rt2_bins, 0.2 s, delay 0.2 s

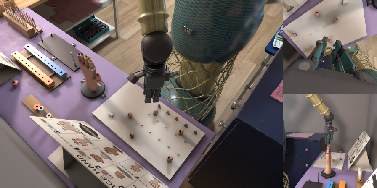R 590 115 989, 0 0 -100, -66 -75 -1, 24. Camera 952 375 1628, -44 -37 -82, -67 74 2

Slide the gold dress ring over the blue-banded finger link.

0 134 96 143 127 128 107 255
